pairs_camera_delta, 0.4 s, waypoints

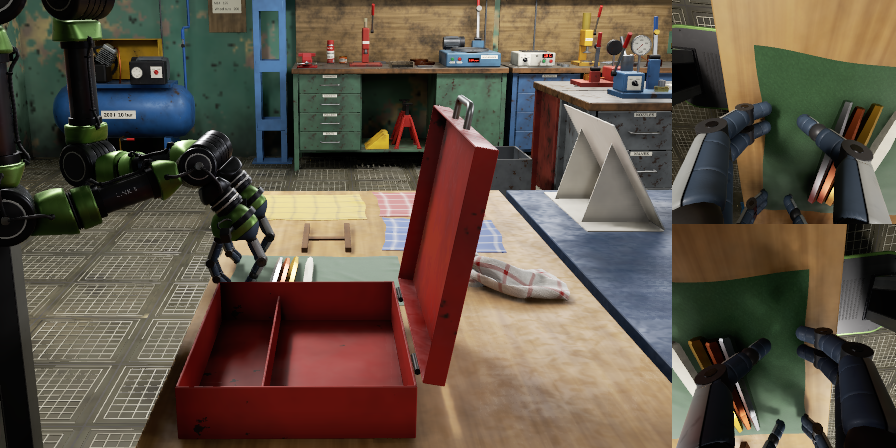R -194 111 1553, 0 96 27, -100 -1 2, 27, tips 0 -23 145, 12 21 146, -12 21 146. L -191 66 1710, 0 96 27, 100 0 -2, 28, tips 0 23 145, 12 -22 147, -12 -22 146. Base. Camera 545, 0 -96 -27

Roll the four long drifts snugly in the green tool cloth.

R: position x=+1 y=+7 z=+2 grip=+1 thumb thumb_x=+0 thumb_y=+0 thumb_z=+0 index index_x=+0 index_y=+0 index_z=+0 middle middle_x=+0 middle_y=+0 middle_z=+0 | L: position x=+0 y=+8 z=+1 grip=+1 thumb thumb_x=+0 thumb_y=+0 thumb_z=+0 index index_x=+0 index_y=+0 index_z=+0 middle middle_x=+0 middle_y=+0 middle_z=+0 | base forward=+0 left=+0 turn_left=+0.0
